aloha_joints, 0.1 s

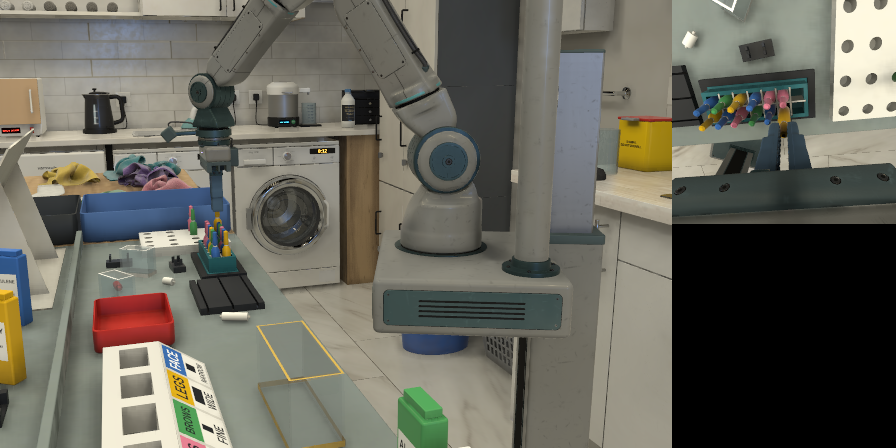R joints -8 24 -25 113 14 45 -48, 501 -100 117, 0 -1 -100, 40 -92 0, 7. Torso joints 538. Base. Camera 110 1258 381, 11 -97 -21, -99 -11 -1
[-0.133, 0.425, -0.432, 1.974, 0.237, 0.792, -0.846, 0.07, 0.538, 0.000, 0.000, 0.000]

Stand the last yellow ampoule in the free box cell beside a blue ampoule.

[-0.131, 0.431, -0.429, 1.973, 0.240, 0.787, -0.847, 0.06, 0.538, 0.000, 0.000, 0.000]
